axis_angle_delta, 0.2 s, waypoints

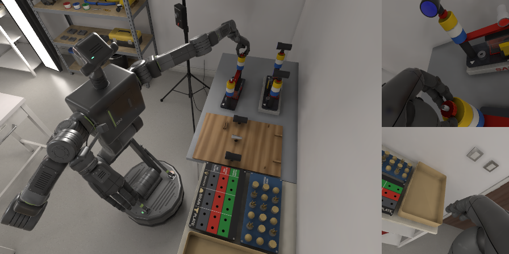R 380 -305 450, 0 0 -100, 100 0 0, 96, tips 15 -12 123, 21 106 124, 4 106 125, -13 107 122, -28 104 102. L 303 840 228, 0 0 -100, -70 -72 0, 22, tips 15 -29 124, 24 -69 126, 6 -61 124, -10 -41 61, -21 -40 55. Base. Camera 743 -406 1126, -36 50 -79, 84 53 -5

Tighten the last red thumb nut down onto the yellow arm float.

right position: 0.0 0.0 0.0; rotation: 0.60 0.78 0.18 0.4
left position: 0.2 -0.1 0.0; rotation: -0.01 -0.01 1.00 21.2; gripper: 2.7; thumb: 0.0 0.3 0.1; index: 0.0 0.1 0.0; middle: 0.0 -0.7 0.2; ring: 0.0 0.0 0.3; little: 0.0 0.2 0.2
base: 0.0 0.0 0.0
